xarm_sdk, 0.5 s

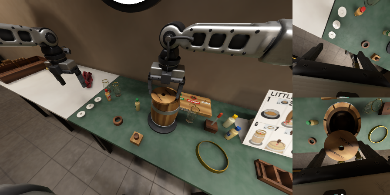R 441 -10 278, 0 0 -100, -8 -100 0, 103. L 469 451 253, 0 0 -100, 0 -100 0, 110. Base. Camera 121 13 548, 72 12 -69, 16 -99 0
right.set_servo_cartesian([440.9, -9.6, 278.0, 179.9, 0.1, -4.4])
right.set_gripper_position(793)
left.set_servo_cartesian([469.3, 450.8, 253.1, -180.0, 0.0, 0.1])
left.set_gripper_position(850)
base.move(0.0, 0.0, 0.0)

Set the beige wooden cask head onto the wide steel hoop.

right.set_servo_cartesian([493.1, -29.5, 265.2, 179.9, 0.1, -4.5])
right.set_gripper_position(716)
left.set_servo_cartesian([469.5, 450.8, 253.0, -180.0, 0.0, 0.1])
